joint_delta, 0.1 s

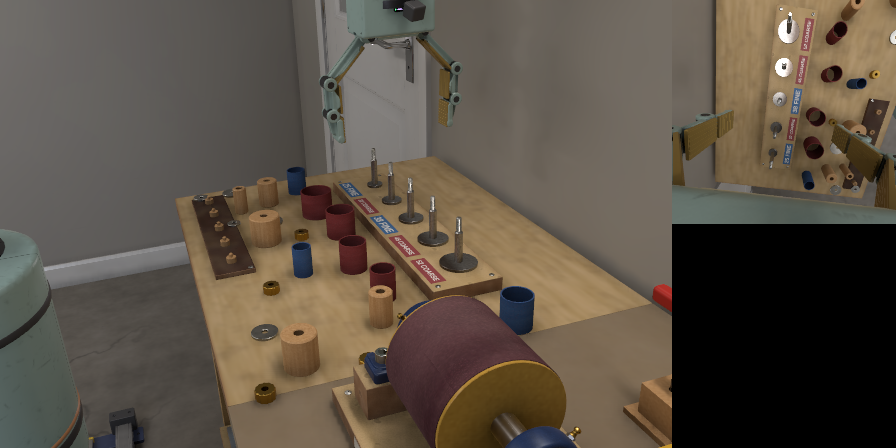R joints 85 30 108 0 42 -85, 93 -708 971, 0 0 -100, 0 100 0, 176. Torso joints 58. Base. Camera -930 -314 1300, 88 -24 -41, -29 -95 -6

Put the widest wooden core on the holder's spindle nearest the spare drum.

R500498498500504500500 T476 B500500500
